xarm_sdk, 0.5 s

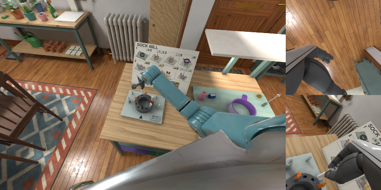R 553 -191 931, 3 0 -100, 100 -6 3, 1, tips 15 34 124, 16 57 126, 7 45 63. L -258 381 718, -95 20 -25, -27 -9 96, 96, tips 15 12 123, 21 -106 124, 4 -106 125. Base. Head -21 54. Camera 96 -26 1505, 55 -21 -81, -36 -93 0
right.set_servo_cartesian([552.6, -190.7, 931.1, 178.2, -0.1, 86.4])
right.set_gripper_position(10)
right.move_thumb(14.8, 34.5, 124.5)
right.move_index(15.9, 56.5, 125.8)
right.move_middle(6.6, 44.6, 63.3)
left.set_servo_cartesian([-258.3, 381.4, 717.9, 104.4, 8.1, -100.1])
left.set_gripper_position(850)
left.move_thumb(15.2, 12.0, 123.1)
left.move_index(21.2, -105.7, 124.2)
left.move_middle(4.1, -106.2, 125.3)
base.move(0.0, 0.0, 0.0)
head.move(-20.9, 54.0)

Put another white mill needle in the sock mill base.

right.set_servo_cartesian([552.4, -190.7, 910.2, 178.0, 0.3, 86.4])
right.set_gripper_position(0)
right.move_thumb(16.3, 47.9, 120.4)
right.move_index(18.0, 43.5, 121.3)
left.set_servo_cartesian([-258.3, 381.2, 718.0, 104.4, 8.1, -100.1])
